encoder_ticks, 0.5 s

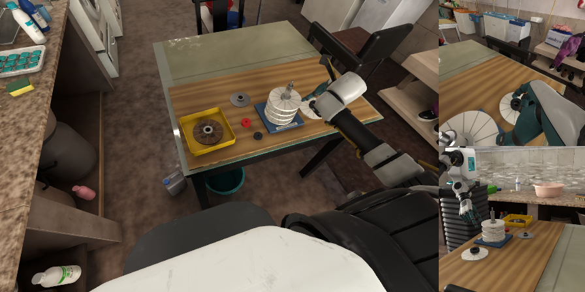R joints -4 57 100 20 -59 99, 479 -551 148, 47 17 -87, 34 -94 0, 54, tips 15 0 124, 15 93 125, 6 44 74, -10 40 66, -22 40 59. Torso joints 365. Base. Camera 68 -27 670, 49 -16 -86, -31 -95 0
2002,2692,3188,2272,1373,3173,54,15,0,124,15,93,125,6,44,74,-10,40,66,-22,40,59,365,0,0,2048

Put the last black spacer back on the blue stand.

2177,2580,2854,2301,1535,2925,54,15,0,124,15,93,125,6,44,74,-10,40,66,-22,39,59,365,0,0,2048
